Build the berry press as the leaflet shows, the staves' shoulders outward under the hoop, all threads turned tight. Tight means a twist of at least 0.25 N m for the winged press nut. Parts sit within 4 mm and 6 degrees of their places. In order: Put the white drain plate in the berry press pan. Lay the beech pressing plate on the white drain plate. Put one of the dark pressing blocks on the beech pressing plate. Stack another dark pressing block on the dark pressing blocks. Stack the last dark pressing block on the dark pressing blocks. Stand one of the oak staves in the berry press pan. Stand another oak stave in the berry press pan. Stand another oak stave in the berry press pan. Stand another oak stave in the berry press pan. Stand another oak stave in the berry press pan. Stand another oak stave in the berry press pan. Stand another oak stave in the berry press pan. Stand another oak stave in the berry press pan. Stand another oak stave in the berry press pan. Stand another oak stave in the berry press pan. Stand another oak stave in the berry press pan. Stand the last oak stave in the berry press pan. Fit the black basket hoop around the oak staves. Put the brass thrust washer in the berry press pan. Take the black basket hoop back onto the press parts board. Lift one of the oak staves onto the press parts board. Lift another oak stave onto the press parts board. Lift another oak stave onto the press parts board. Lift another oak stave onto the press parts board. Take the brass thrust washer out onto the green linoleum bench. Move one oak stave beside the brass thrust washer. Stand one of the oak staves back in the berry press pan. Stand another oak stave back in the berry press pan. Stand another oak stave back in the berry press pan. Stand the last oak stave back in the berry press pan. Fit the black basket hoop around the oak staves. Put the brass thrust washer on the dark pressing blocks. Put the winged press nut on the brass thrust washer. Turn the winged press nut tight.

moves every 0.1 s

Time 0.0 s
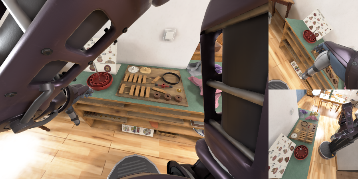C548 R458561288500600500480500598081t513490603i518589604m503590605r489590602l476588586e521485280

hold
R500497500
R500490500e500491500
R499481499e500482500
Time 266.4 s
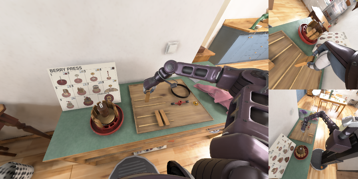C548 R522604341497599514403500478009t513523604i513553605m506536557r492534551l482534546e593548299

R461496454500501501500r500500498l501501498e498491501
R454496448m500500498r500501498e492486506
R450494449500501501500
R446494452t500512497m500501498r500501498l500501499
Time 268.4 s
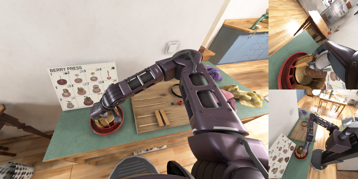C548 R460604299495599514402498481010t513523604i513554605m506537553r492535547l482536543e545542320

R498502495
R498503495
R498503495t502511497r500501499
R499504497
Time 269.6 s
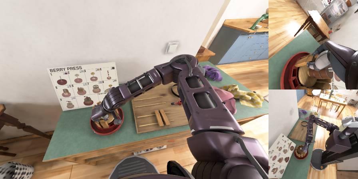C548 R460609299495599510402497482012t514521604i513555606m506537553r492536547l482536543e545546320

R499505501
hold
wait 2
Rt500510498i501491497
Rt500503499i500497499
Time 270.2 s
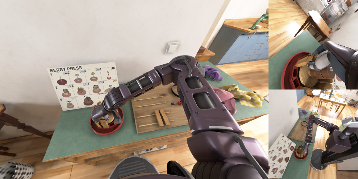C548 R460610299495599509402497482012t514521604i513555606m506537553r492536547l482536543e545547320

Rt500499500i500501500
Rt500497500i500503500
Rt500496500i500504500
hold
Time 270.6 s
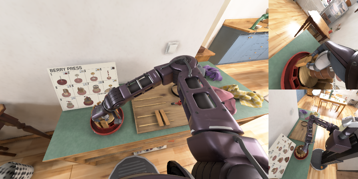C548 R460610299495599509402497482017t514518604i513558605m506537553r492536547l482536543e545547320

Rt500499500
Ri500502500
R499499499i500503500
R499495499
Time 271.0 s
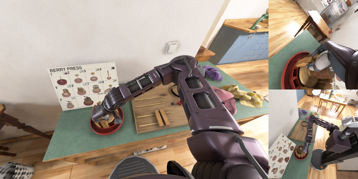C548 R460610299495599509402497482018t513517604i513559605m506537553r492536547l482536543e545547320

R499491499t500497500i500507500m500499502r500500501l500500501
R503485501i500507500m500500505r500498505l501498503
R509483502499500499500i500503500m500500505r500499504l500499503
R522486506t499499500i500499500m499500505r500498504l501498504
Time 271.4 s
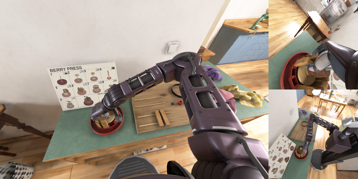C548 R461605300495600509402497482024t513515604i513566605m506537557r492534550l482534546e547543320

R535494510499499499500m499500505r500499504l500499503e538488493
R551505516499499499500l500499503e553495488
R561513519498499499500r500500503e560501482
R567519521m500500501
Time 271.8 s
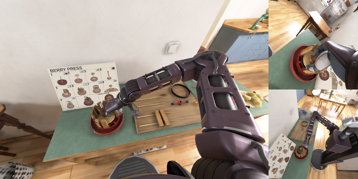C548 R479606306496600507402497481023t513514604i513564605m505537562r492533554l482533549e566541316

R567520520498499499500l500500501
R568521521498499498500
R568520521498499498500
R569520521498499498500
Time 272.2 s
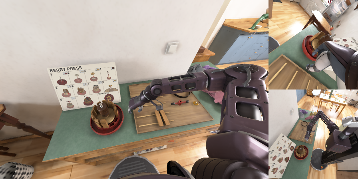C548 R505614314497600504402498480023t513514604i513564605m505537562r492533555l482533550e588547303

R569521521498499498500
R569521521498499498500e529511469
R568521521498499498500
R563518520499499498500
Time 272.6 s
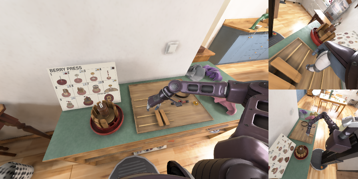C548 R532621323498600502402498479023t513514604i513564605m505537562r492533555l482533550e601552291

R554516517499499498500
R540512513499499498500
R526508509
R513504505
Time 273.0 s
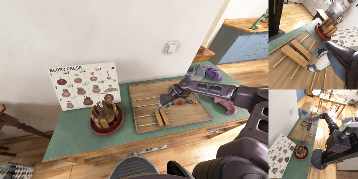C548 R549626328499600500402499478023t513514604i513564605m505537562r492533555l482533550e604555286

hold
R500499500500500499500
hold
hold
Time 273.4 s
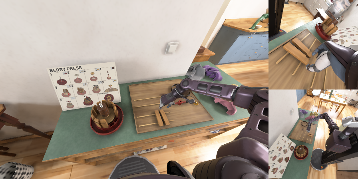C548 R550627329500600500402500478023t513514604i513564605m505537562r492533555l482533550e604555286

R501501493500500498500
R503502486501500497500
R507504476501500495500
R509505468502500493500
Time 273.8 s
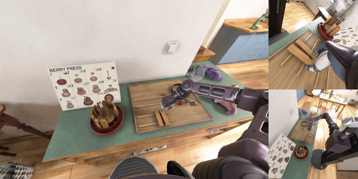C548 R552628324504600501402504478023t513514604i513564605m505537562r492533555l482533550e606555283

R511506463502500491500
R511505462502500491500
R510506464501500491500
R509508467501500492500
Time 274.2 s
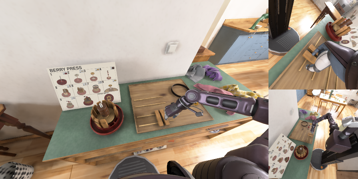C548 R557630311515599504404516479023t513514604i513564605m505537562r492533555l482533550e611555273

R507511476501499494500
R504513486
R501512496
R499510502
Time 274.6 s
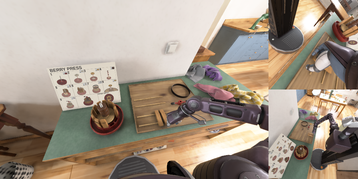C548 R559635304520598505405521478023t513514604i513564605m505537562r492533555l482533550e613555269

R497506508
R496503510
R496500511
R497499511e496497512
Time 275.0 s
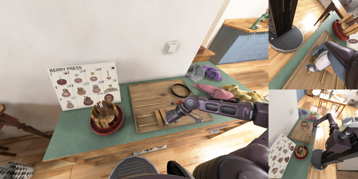C548 R558636307520598505405521478023t513514604i513564605m505537562r492533555l482533550e611556273

R498499509
R498499507
R498497502
R498492502
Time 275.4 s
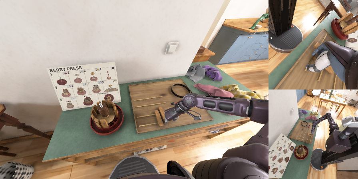C548 R558636310520598505405521478023t513514604i513564605m505537562r492533555l482533550e610555275

R496488506500501502500
R493487513499501504500
R489488522498500505500
R487491528498500506500
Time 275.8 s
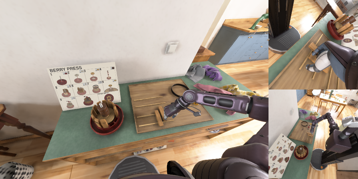C548 R555631315516599503404517478023t513514604i513564605m505537562r492533555l482533550e609554278

R485492532499500508500
R486493533499501508500
R486493532499501508500
R487494529499500507500
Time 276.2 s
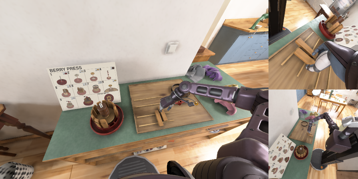C548 R550629327506600501402506479023t513514604i513564605m505537562r492533555l482533550e604555286

R490495522499500505500
R493496515499500503500
hold
R498499502
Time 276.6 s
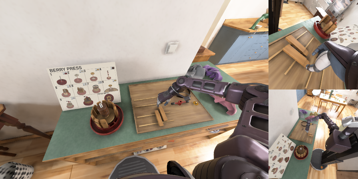C548 R547627334501600499402501478023t513514604i513564605m505537562r492533555l482533550e600556291

hold
hold
R500504501501501501500
R500509502501502501500
R500515503500503501500
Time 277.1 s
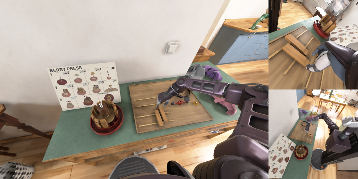C548 R547629334500600500402500480023t513514604i513564605m505537562r492533555l482533550e600556291

R500518504500502501500
R500519502e495506505
R500516500
R500511498
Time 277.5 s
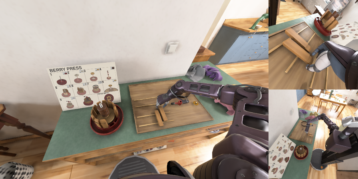C548 R547636335499600500402499481023t513514604i513564605m505537562r492533555l482533550e598559293

R499507497
hold
hold
hold
Rt500505500i500495500
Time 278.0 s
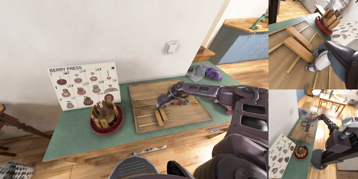C548 R547638335499600500402499481023t513514604i513564605m505537562r492533555l482533550e598560293

hold
Rt500505500i500495500
Rt500504500i500495500
Rt500504500i500495500
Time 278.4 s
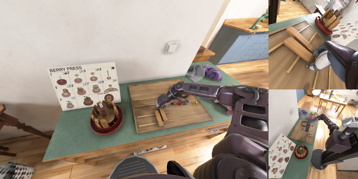C548 R547638335499600500402499481015t513520605i513558605m505537562r492533555l482533550e598560293

Rt500504500i500495500
Rt500502499i500498499
Rt500503499i500497499m500500499r500500499l500500499
R499498499501500500500m500500498r500500498l500500498
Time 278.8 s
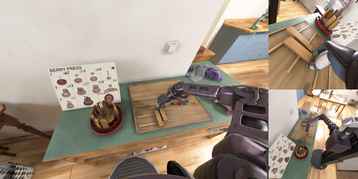C548 R547638335499600500402499481013t513521604i513557605m505537562r492533555l482533550e598560293

R499495499503500500500t500504499i500496499
R500490497505500500500m500500498r500501498
R500484495506501501500
R501478492507501501500
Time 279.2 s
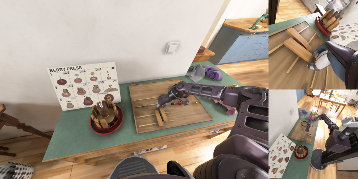C548 R547634334498600505402499482013t512521604i513556605m505537560r492534553l482533548e601558290

R501472489508500501500
R502468485506500500500
R502465482503500500500
R502463481501500500500
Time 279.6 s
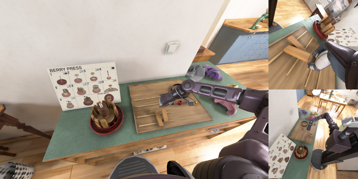C548 R548623330498599514402500482013t512521604i513556605m505537559r492534553l482533548e607554281

R502462482
R502463484
R501466486
R501472489
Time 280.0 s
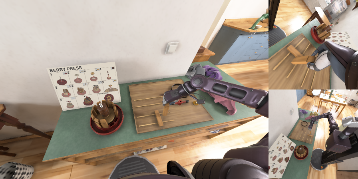C548 R549609323498599514402500482013t512521604i513556605m505537559r492534553l482533548e611552273

R500480492
R500488496
R499495498
hold
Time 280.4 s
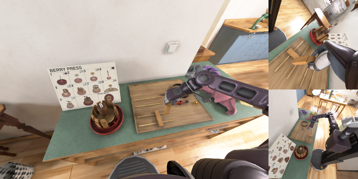C548 R550603321498599514402500482013t512521604i513556605m505537559r492534553l482533548e612551270

hold
hold
hold
hold
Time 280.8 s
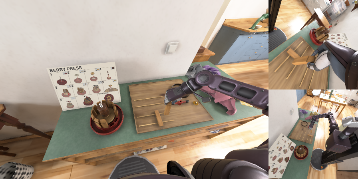C548 R550603321498599514402500482013t512521604i513556605m505537559r492534553l482533548e612551270

hold
R499500501
hold
hold
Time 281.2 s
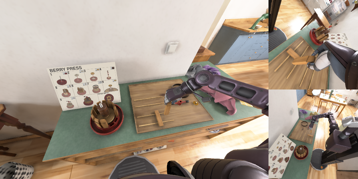C548 R550603322498599514402500482013t512521604i513556605m505537559r492534553l482533548e612551271

hold
R491499497501498500500t500505499i501495499l501500499
R482498495501497500500t500510498i501490498m500500498r500500498l501501498
R467498493502494501500t501513497i502488497m500500497
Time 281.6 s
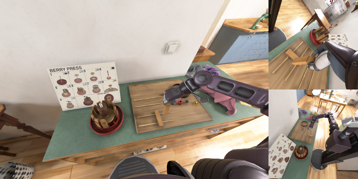C548 R547603321497599515402500480012t512521604i513556605m505537559r492534552l482533547e612551272

R455497491502492501500r500500498l500500498
R441497488503489501500m500500497r500500498l500500498
R433496486503487502500r500500498
R428496484503486502500m500500498r500500498l500501498e466485550
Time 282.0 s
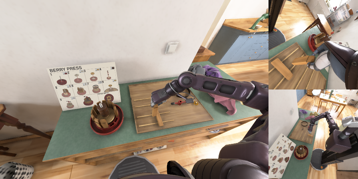C548 R526602317494598517406500467012t512522604i513556605m505537555r492534549l482534545e605550285

R427495484503486503500e459482552
R428495484503487502500m500501498r499501498e452483551
R428496484503486503500e444490548
R429496484503486503500e440491543
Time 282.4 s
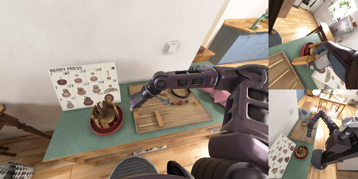C548 R499601311488597519413499450012t512522604i513556605m505538553r491535547l482534543e587544305

R430497485503487503500
R437499486503489503500
R446502488502490503500
R461506490501493502500
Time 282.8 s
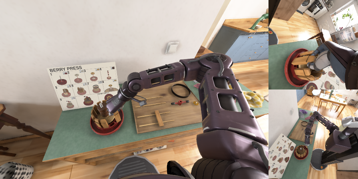C548 R475600305482596520422498437012t512522604i513556605m505538553r491535547l482534543e564543316

R474508493501496502500
R487509496501498501500
R494507498e494501502
R498504499
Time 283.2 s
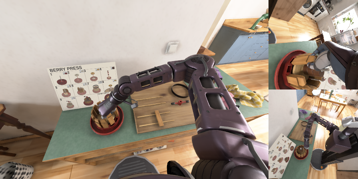C548 R468603303480596519425498434012t512522604i513556605m505538553r491535547l482534543e556545319

hold
hold
hold
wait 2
R499500498
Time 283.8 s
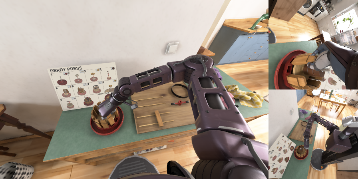C548 R468605303480596520425498434012t512522604i513556605m505538553r491535547l482534543e556546319

hold
hold
R500499499t502512497r500501500l500501499
hold
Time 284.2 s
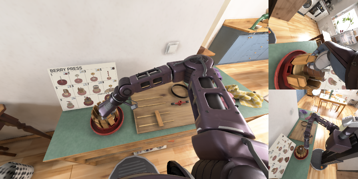C548 R468604303480596520425498434012t512522604i513556605m505538553r491536547l482535543e556546319

hold
R499500499
R498501499
R497503498
R496503498
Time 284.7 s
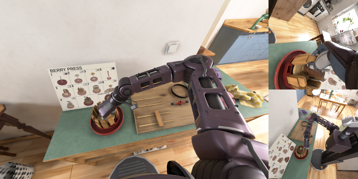C548 R468605303480596520425498434012t513522604i513556605m505538553r491536547l482535543e556546319

R497504498
R498504499
R499505499
R499505499
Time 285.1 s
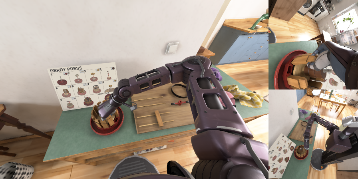C548 R467607303480596520425498434012t513522604i513556605m505538553r491536547l482535543e555547319

R499506498
R499506499
R500506499500500501500
R500505499
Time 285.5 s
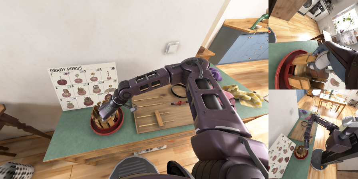C548 R467609303479596520425497434012t513522604i513556605m505538553r491536547l482535543e555549319

R501505498500500501500
R500503499
hold
hold
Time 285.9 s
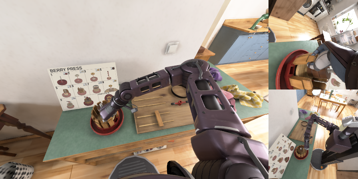C548 R468610303478596519425497434012t513522604i513556605m505538553r491536547l482535543e556550319

R499500499
hold
Rt501506499i500494499
Rt501500500i500499500
Rt500498500i500502500
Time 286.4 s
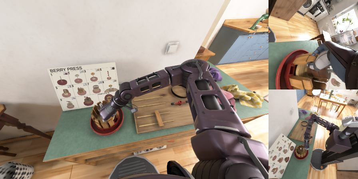C548 R468611303478596519425497434014t513521604i513557606m505538553r491536547l482535543e556550319

Rt500497500i501503500
hold
hold
hold
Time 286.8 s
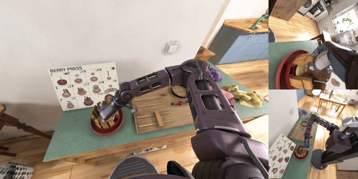C548 R468610303478596519425497434017t513519604i514559606m505538553r491536547l482535543e556550319

hold
R499498499
R499494499
R501488499i500501500m500499502r500500501l500500501
